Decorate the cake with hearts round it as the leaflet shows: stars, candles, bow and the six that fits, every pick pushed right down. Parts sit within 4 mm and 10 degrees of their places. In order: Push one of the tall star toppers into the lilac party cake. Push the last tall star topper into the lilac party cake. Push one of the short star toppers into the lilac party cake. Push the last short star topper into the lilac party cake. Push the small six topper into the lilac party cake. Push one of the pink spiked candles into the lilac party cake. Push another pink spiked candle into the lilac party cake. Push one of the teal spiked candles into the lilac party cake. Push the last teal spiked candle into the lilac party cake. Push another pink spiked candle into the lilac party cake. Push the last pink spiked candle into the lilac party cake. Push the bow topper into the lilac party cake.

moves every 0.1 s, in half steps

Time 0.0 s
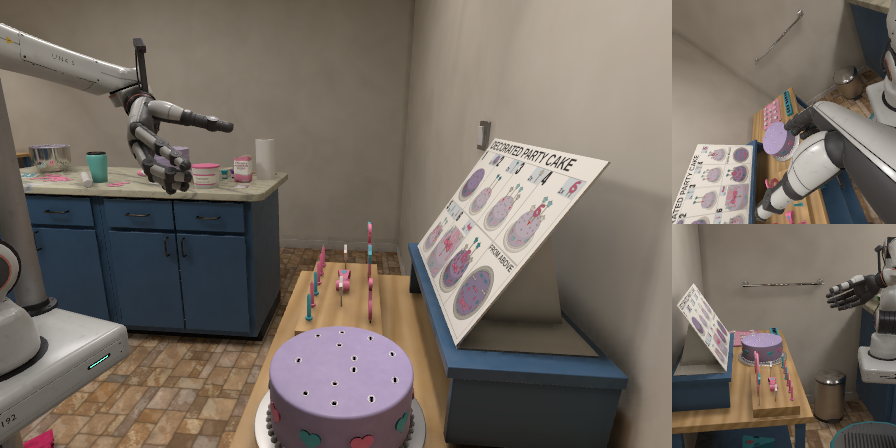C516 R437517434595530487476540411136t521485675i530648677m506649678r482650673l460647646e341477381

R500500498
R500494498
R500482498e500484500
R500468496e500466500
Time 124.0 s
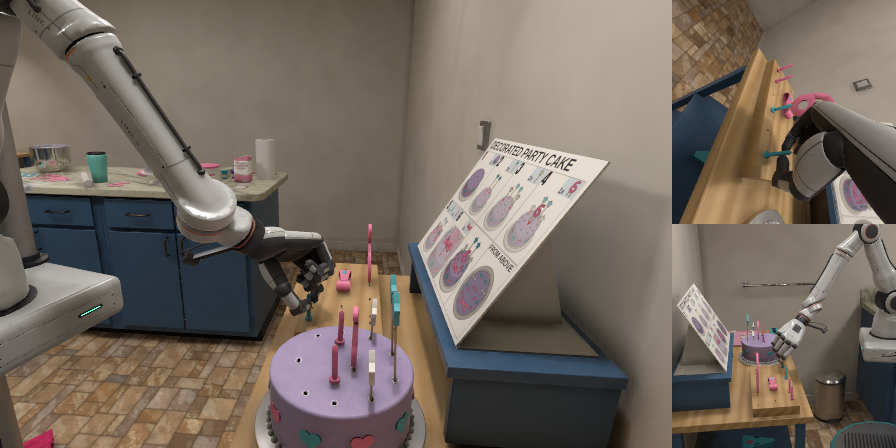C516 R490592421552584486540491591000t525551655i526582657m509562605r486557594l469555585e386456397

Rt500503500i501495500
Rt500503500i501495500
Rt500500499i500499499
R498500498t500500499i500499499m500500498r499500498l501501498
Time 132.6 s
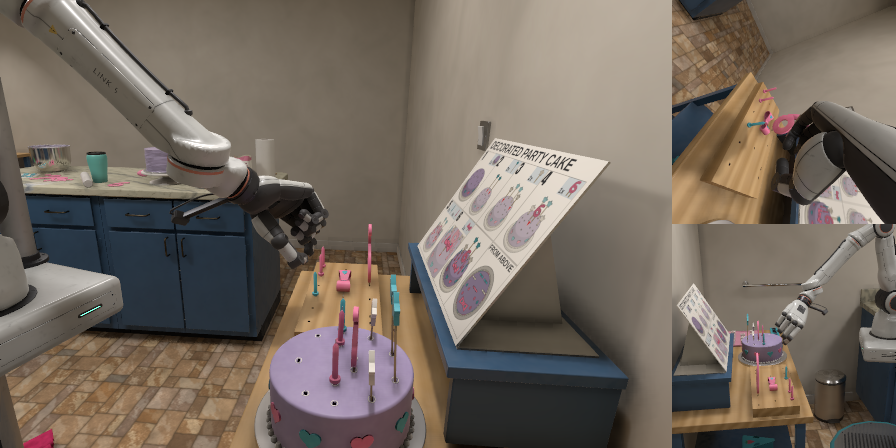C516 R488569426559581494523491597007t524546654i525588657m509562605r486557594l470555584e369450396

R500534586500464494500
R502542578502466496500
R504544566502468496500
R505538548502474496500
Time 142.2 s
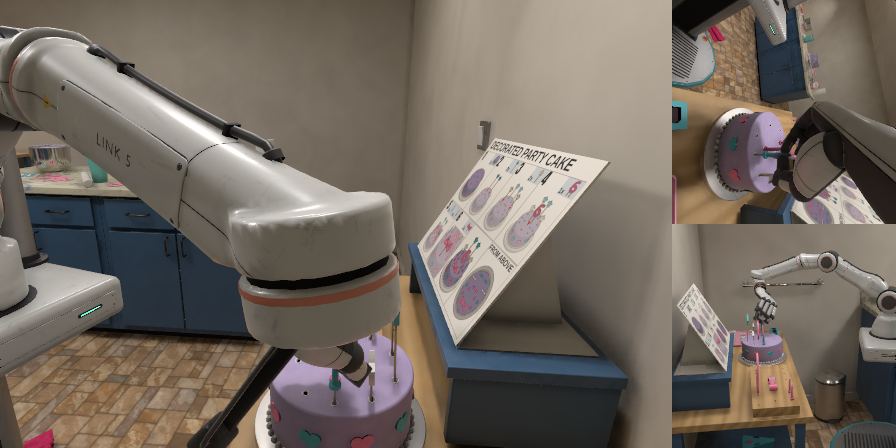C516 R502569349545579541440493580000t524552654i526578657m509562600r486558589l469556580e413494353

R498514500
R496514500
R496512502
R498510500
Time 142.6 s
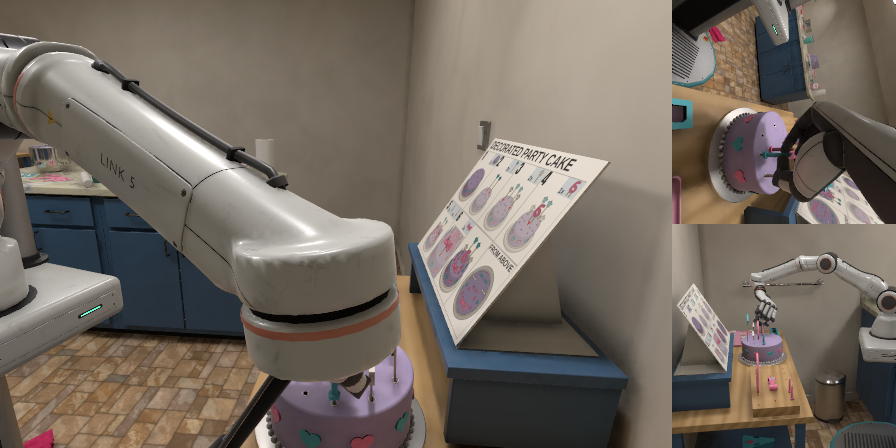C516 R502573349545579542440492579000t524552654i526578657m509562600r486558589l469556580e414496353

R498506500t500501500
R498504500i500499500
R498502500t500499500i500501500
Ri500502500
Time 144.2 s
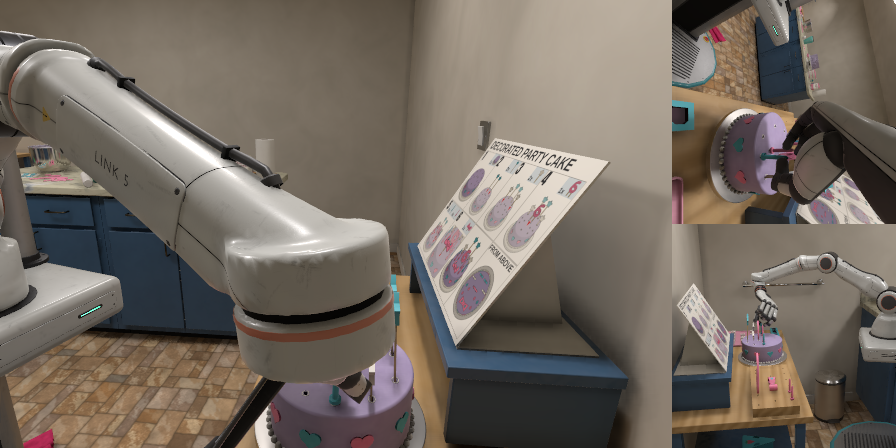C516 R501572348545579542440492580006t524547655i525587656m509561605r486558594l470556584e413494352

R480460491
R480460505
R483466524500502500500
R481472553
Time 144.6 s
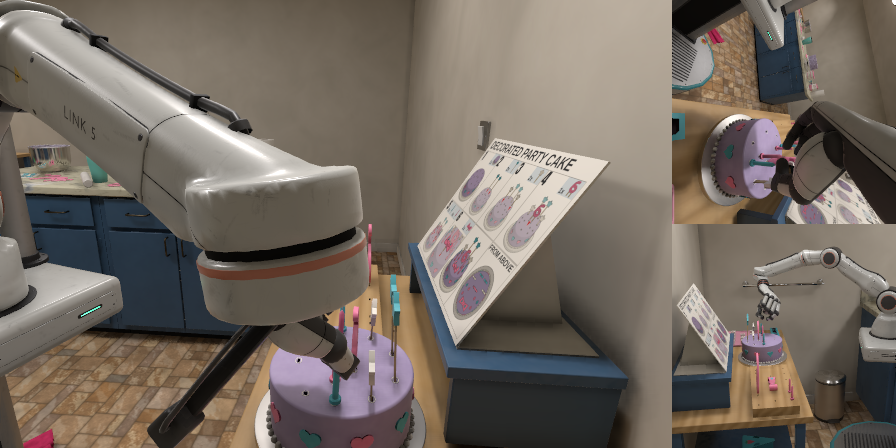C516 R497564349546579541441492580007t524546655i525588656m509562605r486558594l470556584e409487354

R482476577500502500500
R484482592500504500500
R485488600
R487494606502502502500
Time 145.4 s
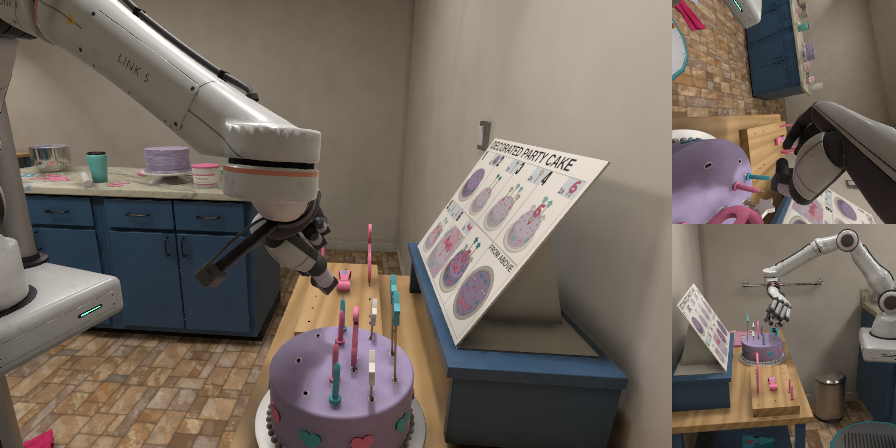C516 R493562392548579539445492583007t524546655i525588656m509562605r486558594l470556584e398466376

R493508602500504500500
R493510604502504498500
R493512604
R495514604502504500500
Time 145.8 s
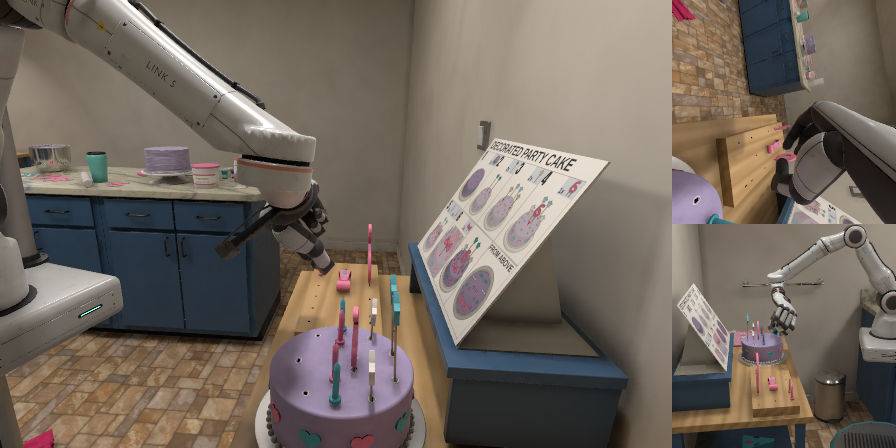C516 R492565414549579537448493585007t524546655i525588656m509562605r486558594l470556584e395462385

R497516604502504500500
R495518604502504498500
R495518604502504498500
R495520606
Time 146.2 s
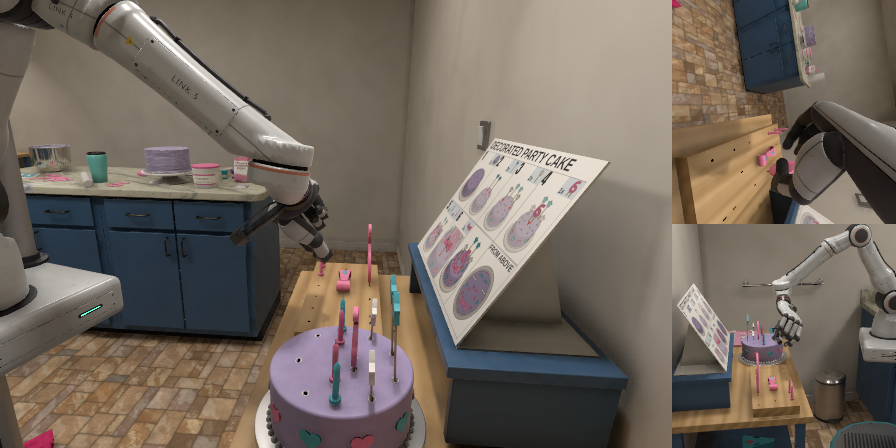C516 R491569437550579535451493587007t524546655i525588656m509562605r486558594l470556584e394461393

R497522602502504500500
R497524600
R497526602504504498500
R499528596504504498500
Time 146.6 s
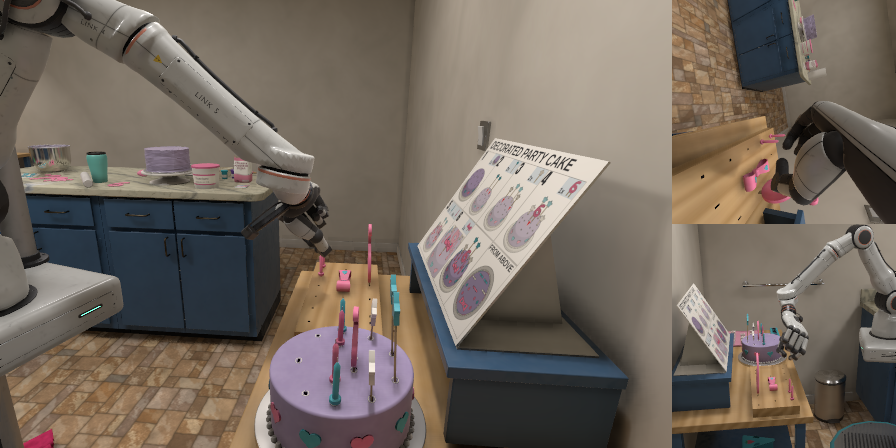C516 R491575460551579533454493588007t524546655i525588656m509562605r486558594l470556584e396462401

R498526584502504498500
R500522566
R499520550502502498500
R501516532
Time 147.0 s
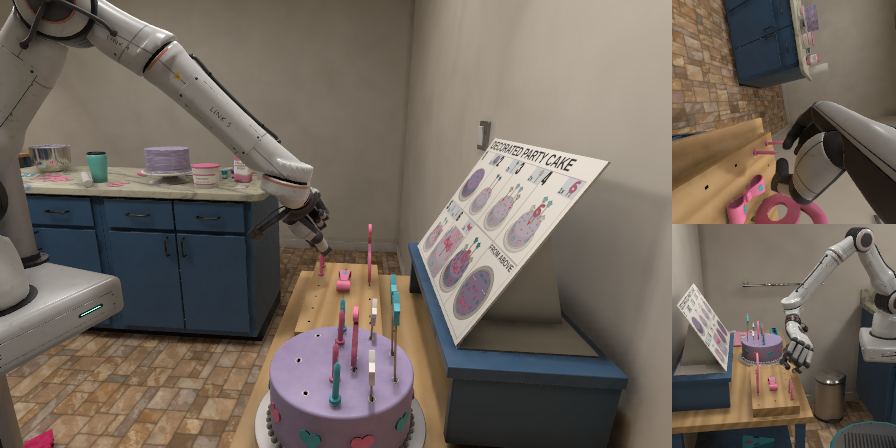C516 R491581475552579532456493589007t524546655i525588656m509562605r486558594l470556584e398465408

R501514520
R500510512
R500506506
hold
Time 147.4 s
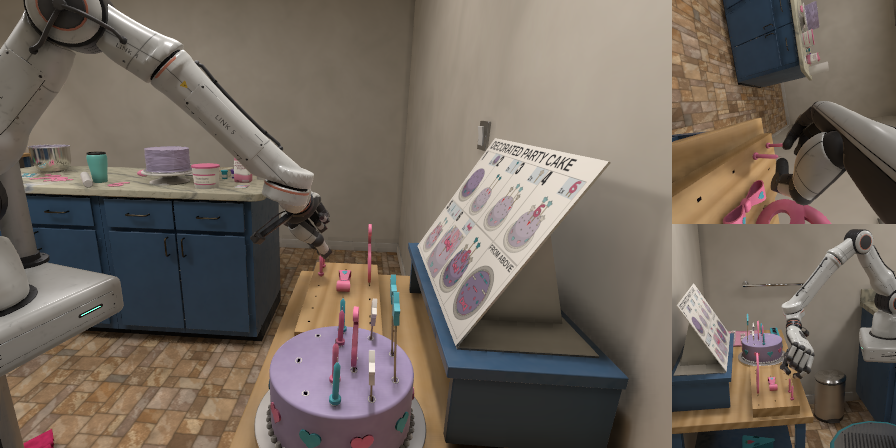C516 R492583478553579532456493589007t524546655i525588656m509562605r486558594l470556584e400467409

hold
hold
hold
hold
hold
R498498498
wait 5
R500508500
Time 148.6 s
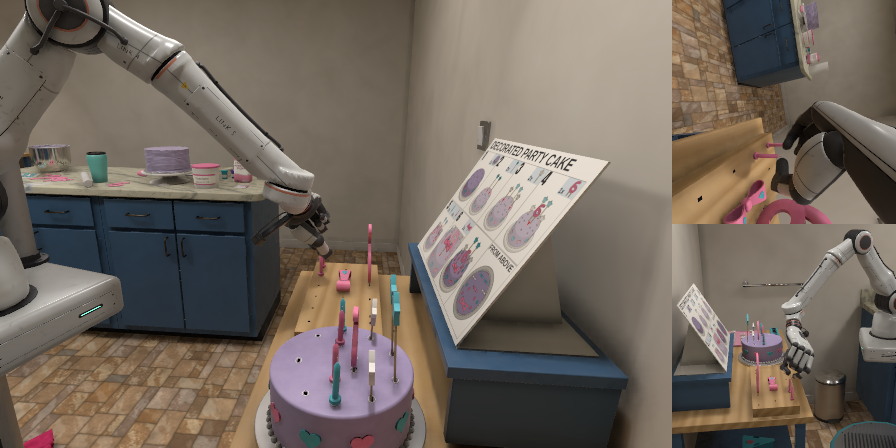C516 R492584478553578533456492589007t524546655i525588656m509562605r486558594l470556584e400467409

R502518502502500498500
R504526502502498498500
R504524502t500503500i500497500
R502518502t500505500i500495500
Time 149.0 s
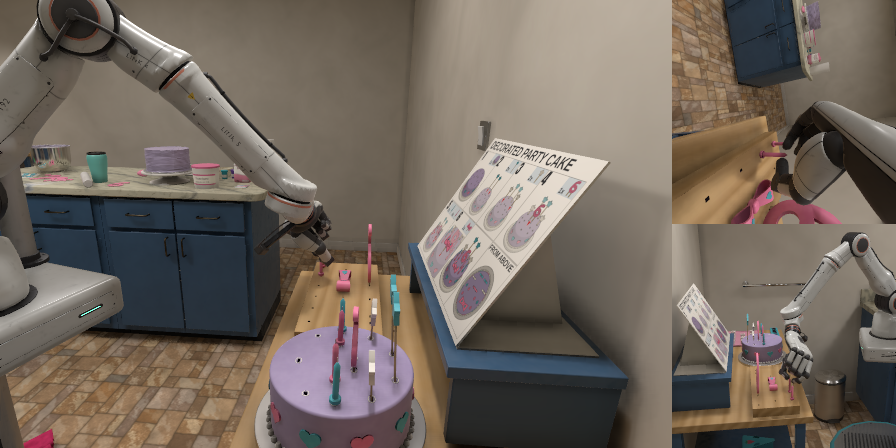C516 R493588479553578534455492589007t524546655i525588656m509562605r486558594l470556584e404470410

R500510502t500505500
Ri500495500
Rt500503500i500495500
Ri501495500
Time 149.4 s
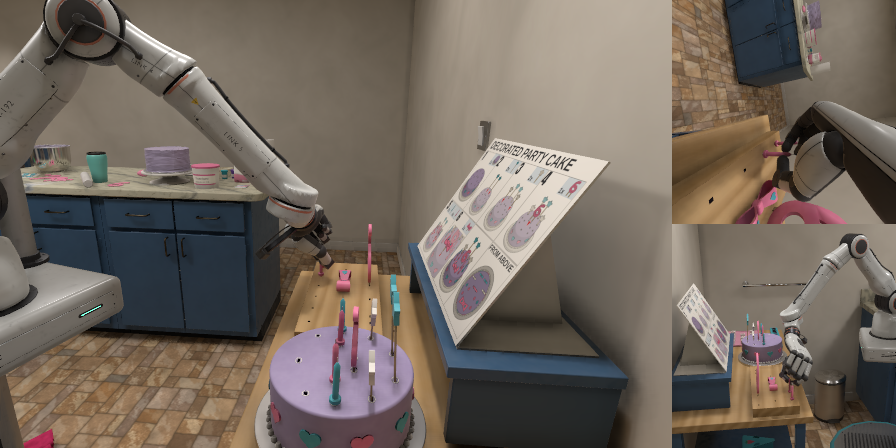C516 R494591479553578534455492589000t524552655i526581657m509561605r486558594l470556584e405471411

Rt500503500i501495500
Rt500499500i500499500
Rt501500499i500499499m500500499r500500499l500500499
Rm500500497r500500497l500500498
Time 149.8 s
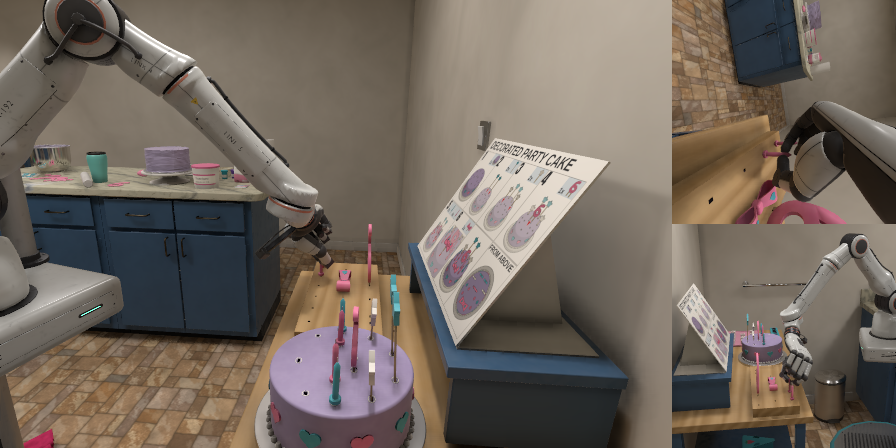C516 R494590479553578534455492589000t524552655i526579657m509561605r486558593l470556584e405471411

Rt500503499i500498499m500500496r500500496l500500497
R498496498
R498488498m500500498
R498480498r499500499l501500499
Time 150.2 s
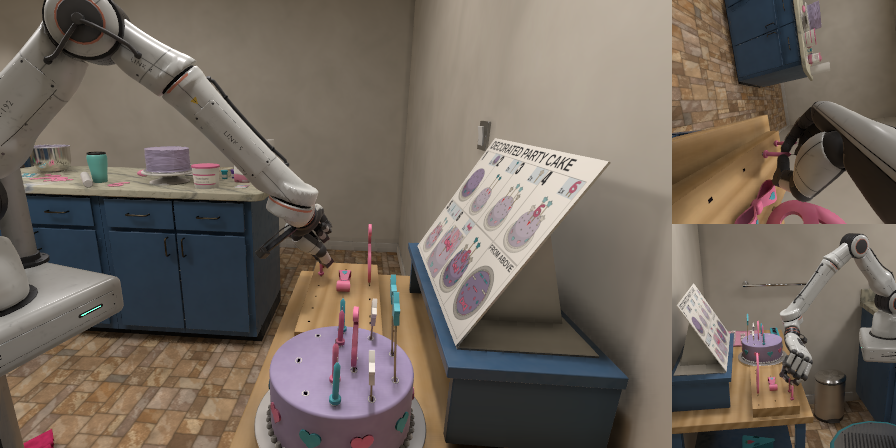C516 R494590479553578534455492589000t524553654i526579657m509562601r486557590l469556581e405470411

R496472498
R496466498
R498462498
R500462496
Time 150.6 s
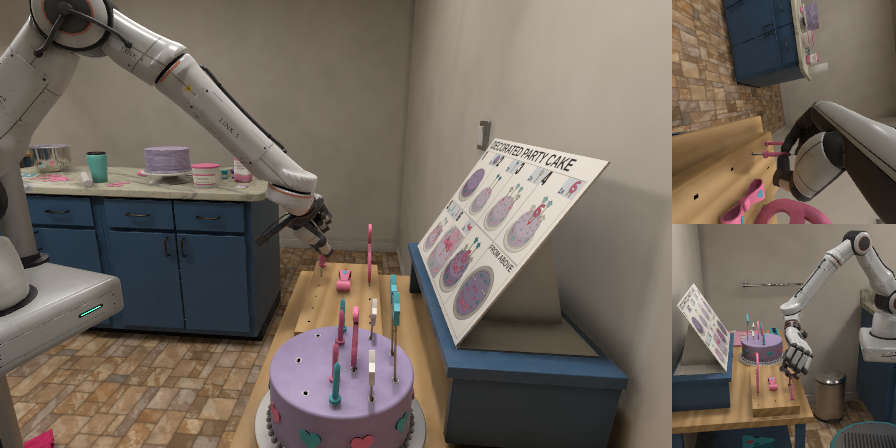C516 R494583479553578534455492589000t524553655i526579657m509562600r486557589l470556580e401467410

R500462484500504500500
R499460466500510500500
R500460442500514500500
R504458422500518500500
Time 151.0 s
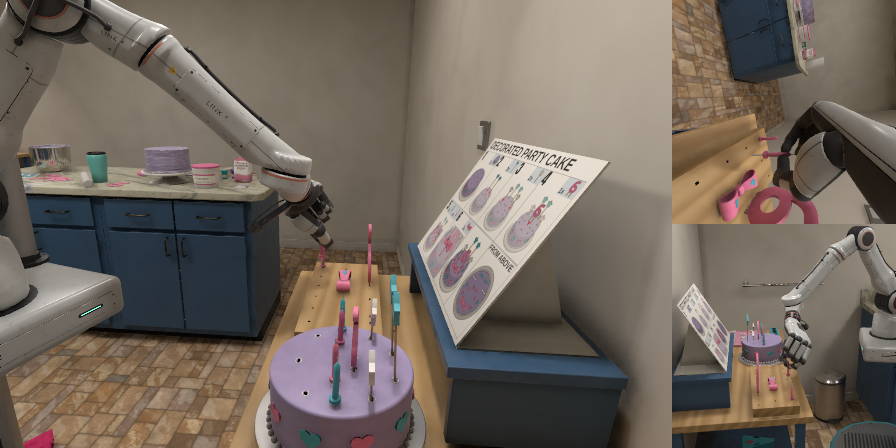C516 R494576474555578531459492591000t524553655i526579657m509562600r486557589l470556580e395463406

R502460412500518500500
R501462404500520500500
R503468404498520500500
R503470400498522502500
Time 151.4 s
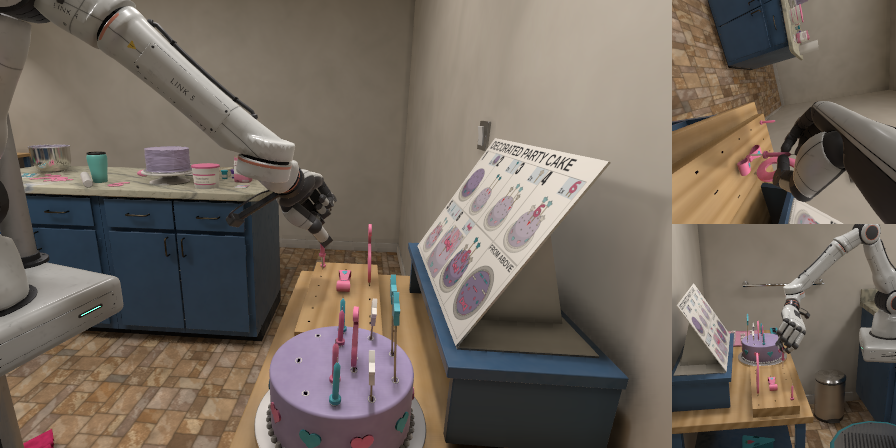C516 R495567451559577522475492596000t524553655i526579657m509562600r486557589l470556580e386457399

R503472402498522502500
R503474402498522500500
R503478402498520500500
R503480400498520500500
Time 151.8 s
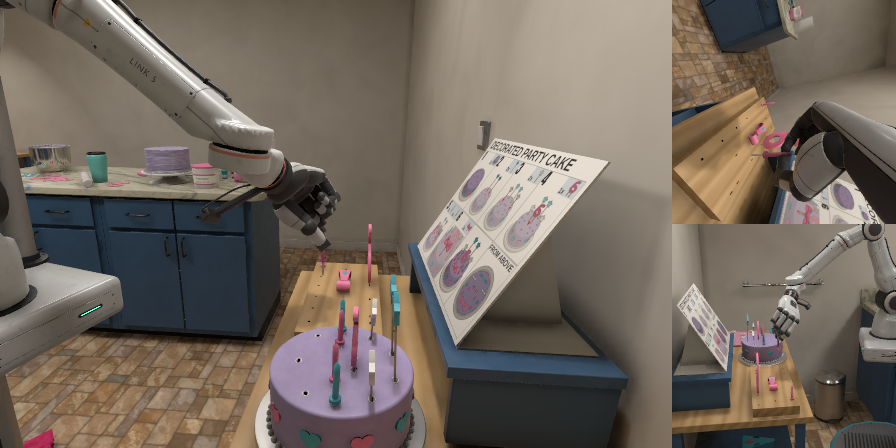C516 R496562431561578514489491599000t524553655i526579657m509562600r486557589l470556580e379454393

R503484400498522500500
R503486396498522500500
R501492396498522500500
R503496398498522500500
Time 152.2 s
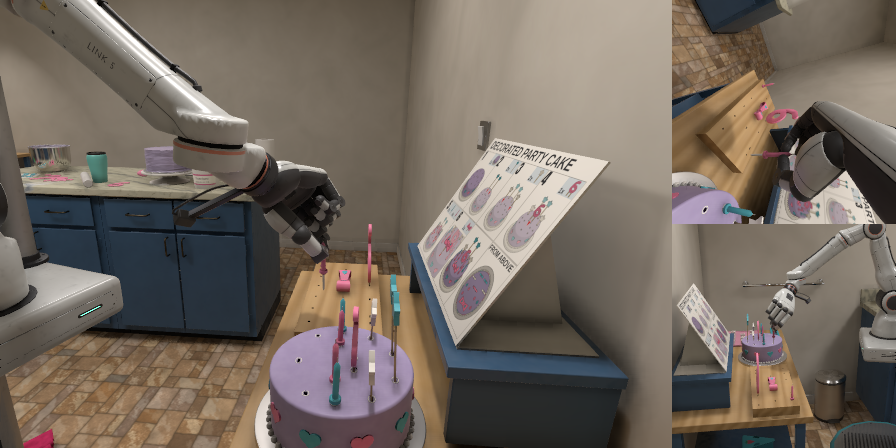C516 R497559406563578503506491599000t524553655i526579657m509562600r486557589l470556580e375452389

R502502406498520502500
R502508410498520502500
R500512428498516500500
R499514450498512500500
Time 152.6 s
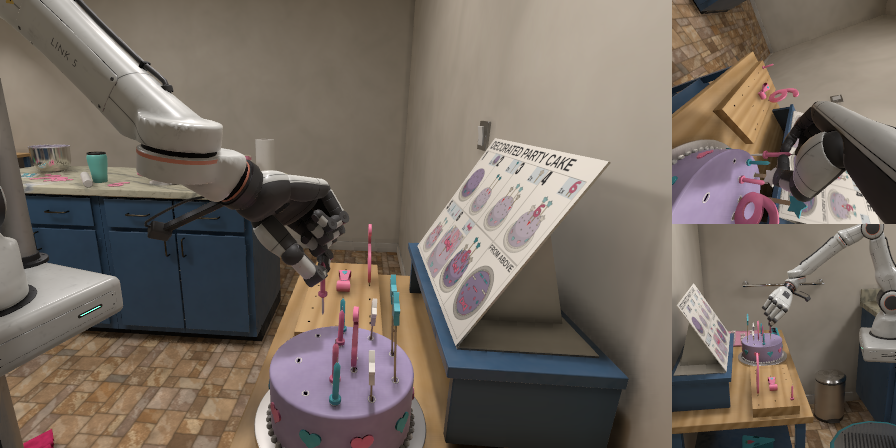C516 R497560387562578495520491598000t524553655i526579657m509562600r486557589l470556580e375453386

R499516466
R499516478498504500500
R498512486
R498508494
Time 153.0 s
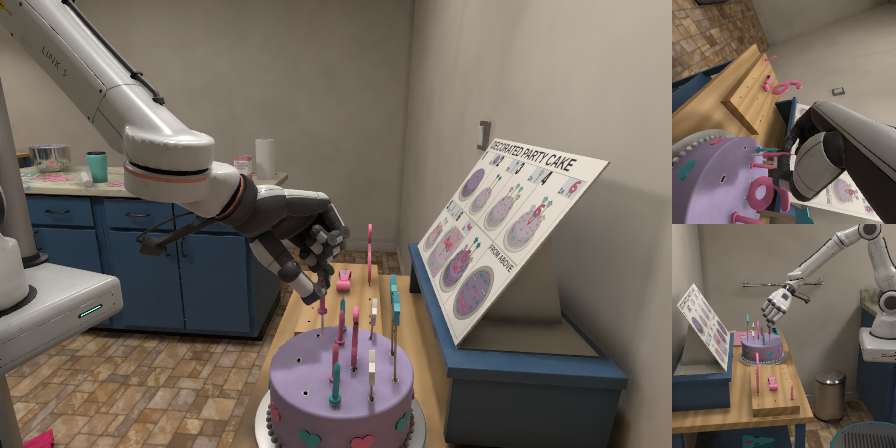C516 R497564381562578492523492597000t524553655i526579657m509562600r486557589l470556580e377454384

hold
hold
hold
hold
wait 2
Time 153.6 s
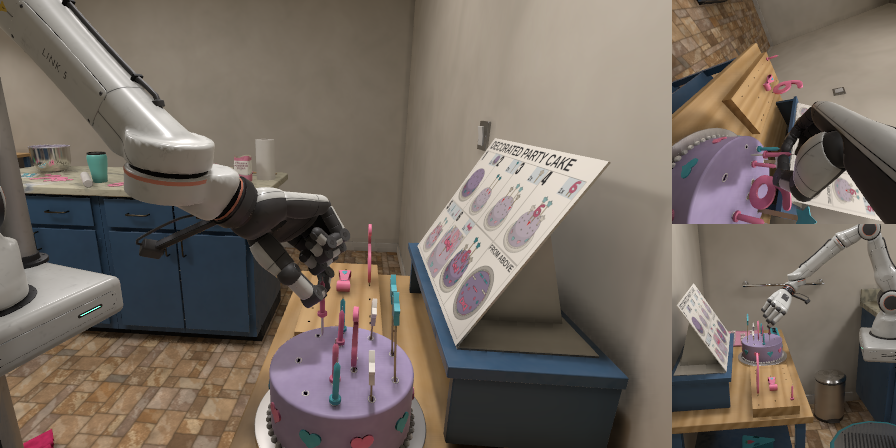C516 R497565381562578491523492597000t524553655i526579657m509562600r486557589l470556580e377454384

R492500506
R486502510502500502500
R484506512
R486508512502498502500
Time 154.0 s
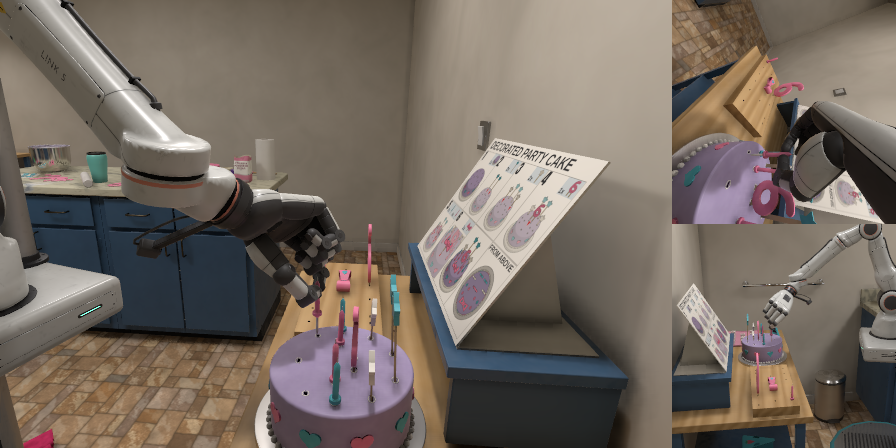C516 R496565382561579492523492597000t524553655i526579657m509562600r486557589l470556580e376453384

R494508508502498502500
R500506504
R504504502
R504502502
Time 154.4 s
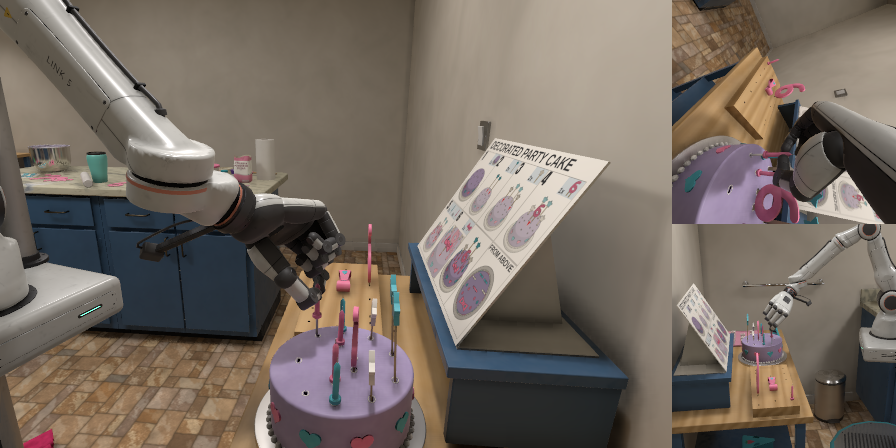C516 R496567384560580493523491597000t524553655i526579657m509562600r486557589l470556580e377454384

R504504502
R504504502
R500504500
R494504498
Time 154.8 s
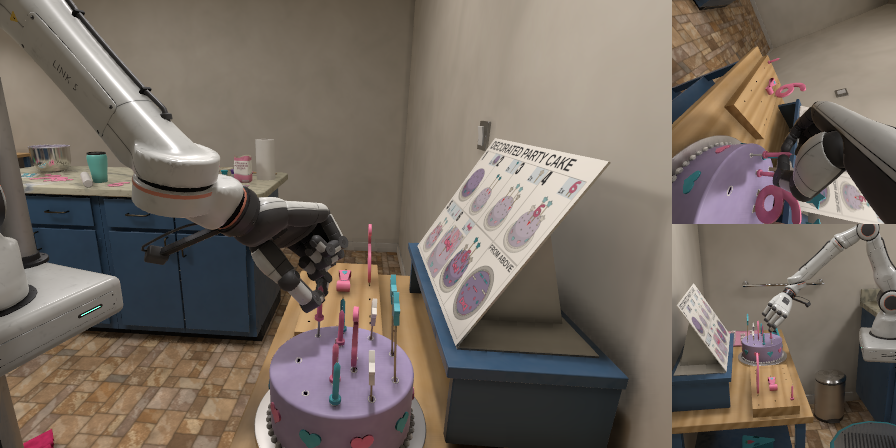C516 R497568384560580493523491597000t524553655i526579657m509562600r486557589l470556580e379454384

R492502496
R494500498
hold
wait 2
R498504498
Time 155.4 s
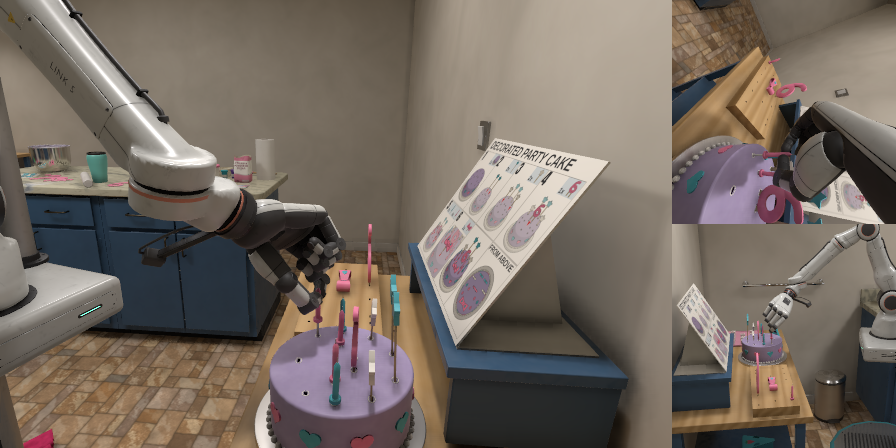C516 R496569384560580493523491597000t524553655i526579657m509562600r486557589l470556580e379454384

R498508498
R498512500
R498514500
R498516500
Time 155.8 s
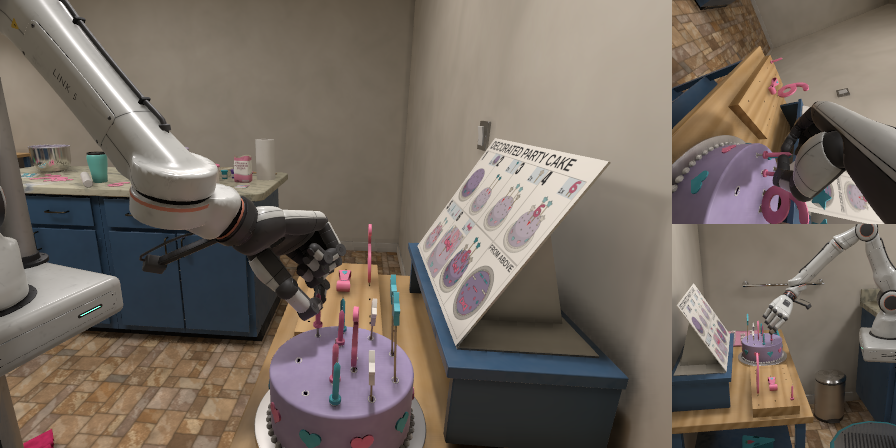C516 R496572384560580493523491597000t524553655i526579657m509562600r486557589l470556580e380455383

R498514500
R496510500
R496506500t500501500
R498504498i500499500
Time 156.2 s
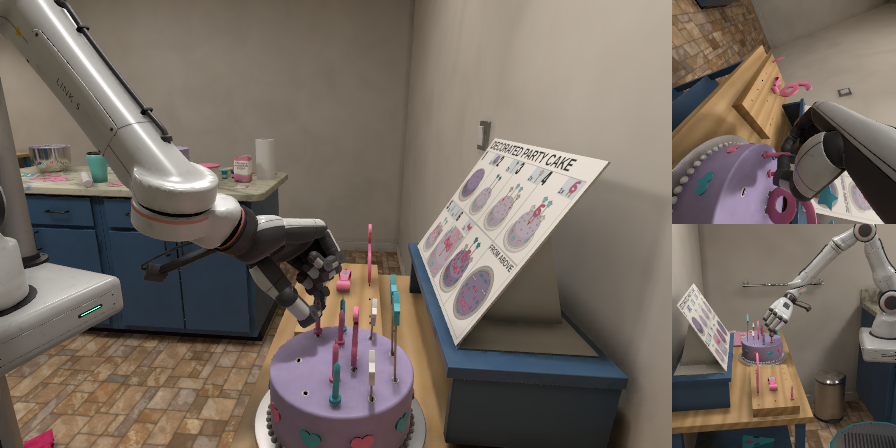C516 R496575384560580493523491597000t524553655i526579657m509562600r486557589l470556580e382456382

R498502498t500499500i500501500
Ri500502500
Rt500498500i500502500
Rt500497500i499503500
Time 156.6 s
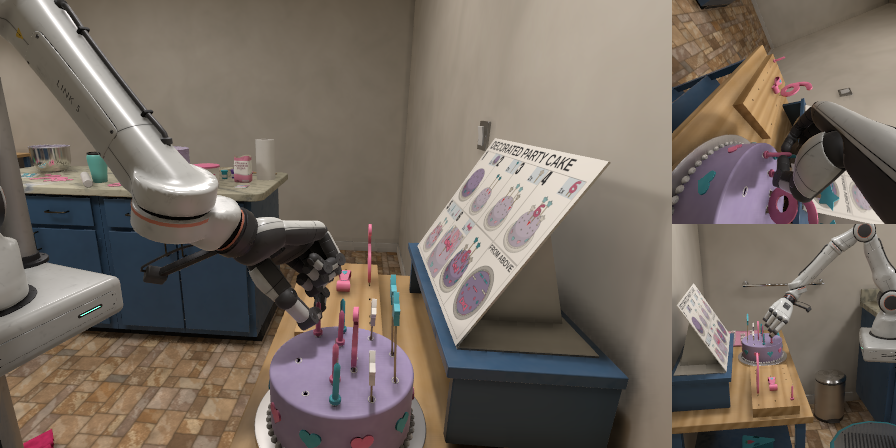C516 R496575384560580493523491597000t524551655i526581657m509562600r486557589l470556580e382456382

Rt500495500i499506500m500500501r500500501l500500501
Rm500500503r500500503l500500502
R498498500l500500503
Rm500500503r500500503
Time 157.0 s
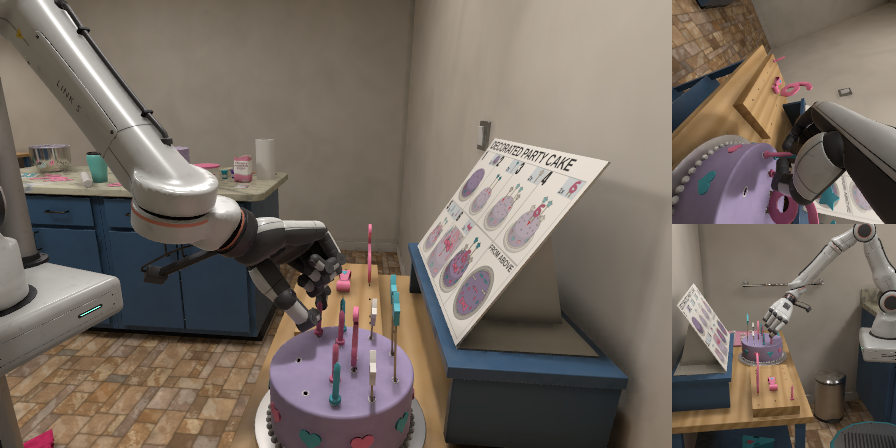C516 R496575384560580493523491597006t524547655i525587657m509561603r486557592l469556583e382456382

Rm500500502l501500502
Rm500500502
R496496500r500500501
R496494500
R494492500
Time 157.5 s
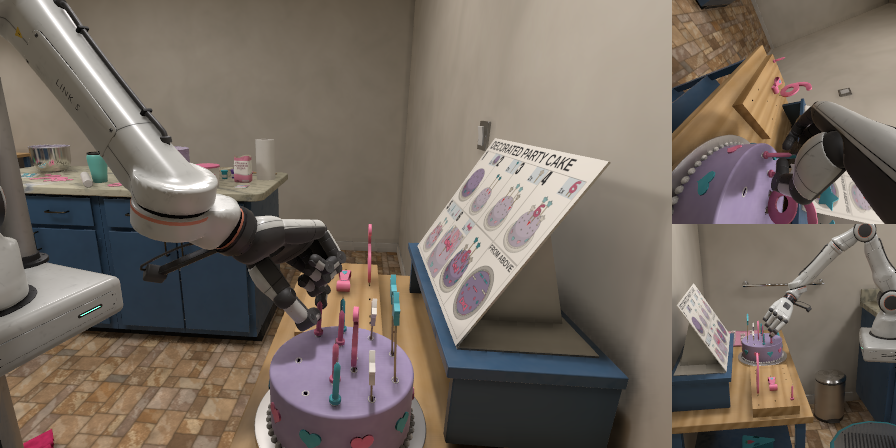C516 R496575384560580493523491597006t524547655i525587657m509561605r486557594l470556584e382456382

R492488500
R488482502
R482470504
R478464509t501499500i500500499
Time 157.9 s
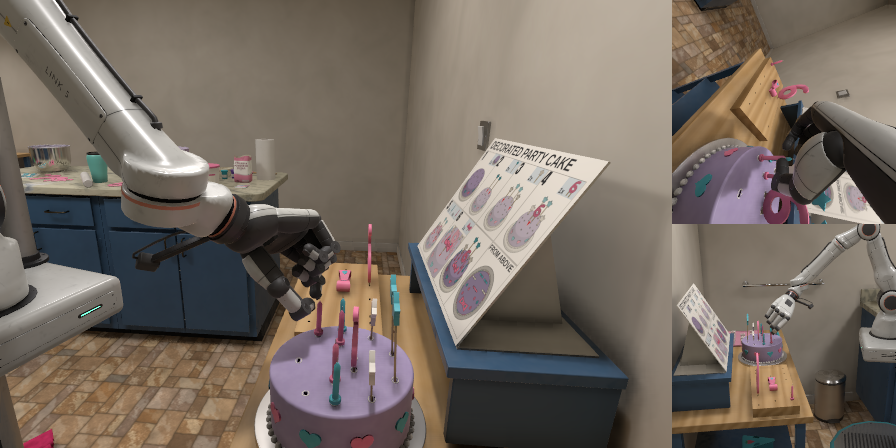C516 R493570385560579493523491597006t524547655i525587657m509561605r486557594l470556584e378454384

R480466519500504500500
R483472536498506502500
R484474560498508504500
R484478582498510506500
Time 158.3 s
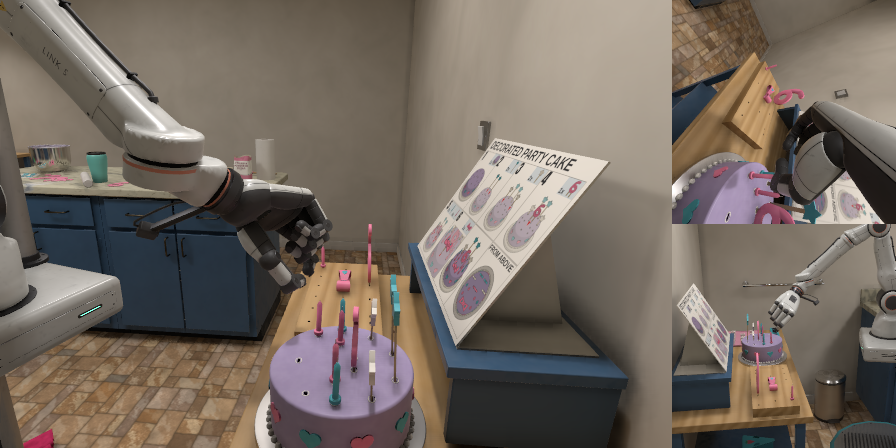C516 R489564395558581489528492596007t525546655i525587656m509561605r486557594l470556584e369451389

R487484596498508506500
R489490604498508506500
R489496606498508506500
R493500606500508504500
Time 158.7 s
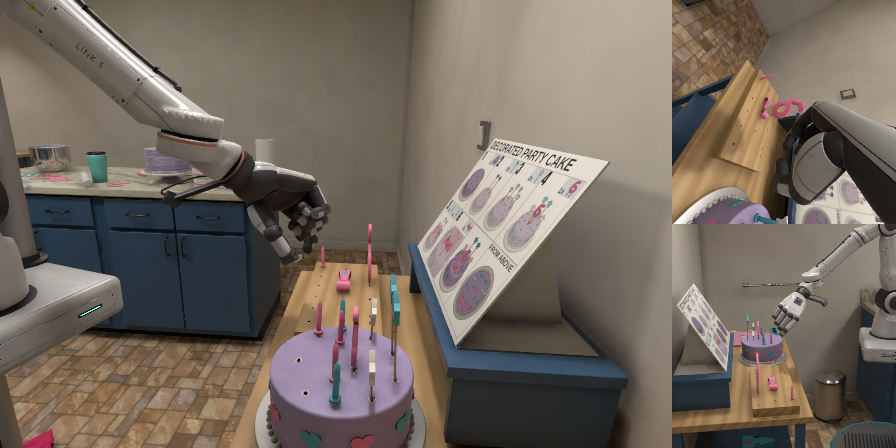C516 R487563417553583484535496594007t525546655i525587656m509561605r486557594l470556584e362449395

R495504604500508504500
R497510604500508504500
R499512604502510502500
R501514606502510502500
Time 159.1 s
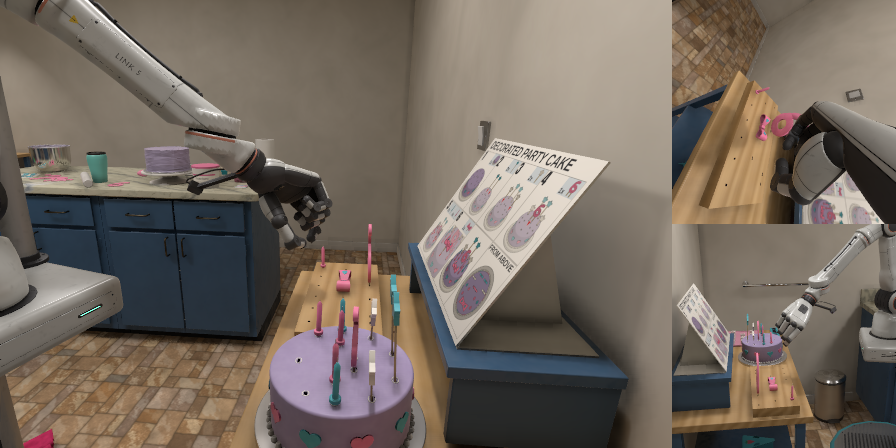C516 R487566440548585479543498590007t525546655i525587656m509561605r486557594l470556585e364450399

R501516604502510502500
R503516604502512500500
R503516602502514500500
R505516602502514498500
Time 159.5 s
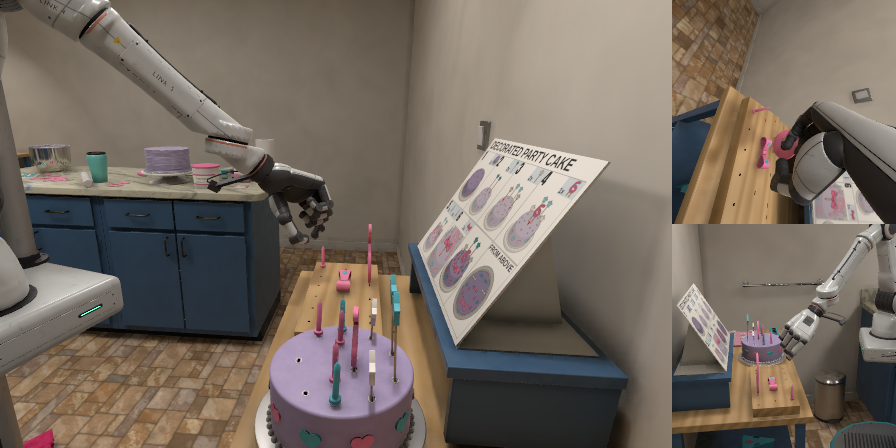C516 R487572463545586474553498585007t525546655i525587656m509561605r486557594l470556585e372452408

R507518604504516496500
R509522600506516494500
R511526596506516494500
R510526582504516494500
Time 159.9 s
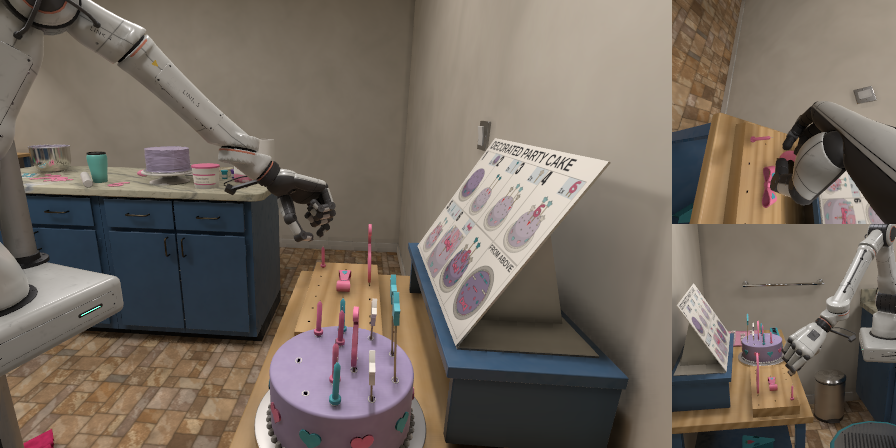C516 R489578484543585470563495577007t525546655i525587656m509561605r486557594l470556585e380458421

R508524564504514494500
R507522546504510494500
R507520526504506496500
R506518514502504496500
